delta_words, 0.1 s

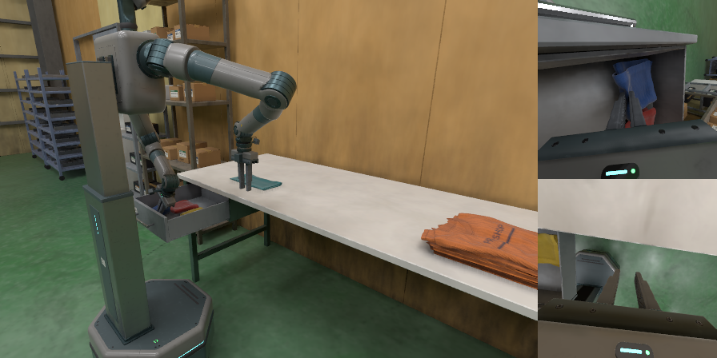R -108 454 1344, 0 100 0, 70 0 -71, 34. L -597 675 1599, -44 79 44, -55 -62 56, 9. Base. Camera 1356, 0 30 96, 100 1 0

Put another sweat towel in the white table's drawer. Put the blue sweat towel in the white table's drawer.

R right 0 L right 10 down 9 near 11 tipaway 0 close 3
